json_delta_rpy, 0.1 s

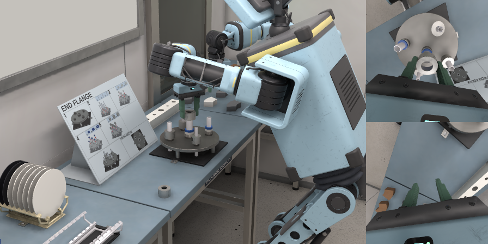R 457 -274 166, 0 1 -100, 71 70 1, 44. L 448 -1 150, 0 0 -100, 59 80 0, 48. Base. Camera -411 1769 908, 42 -83 -37, -90 -45 -1

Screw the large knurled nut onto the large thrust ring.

{"left": {"position": {"x": -0.1, "y": -0.2, "z": -3.6}, "grip": 0.36}}
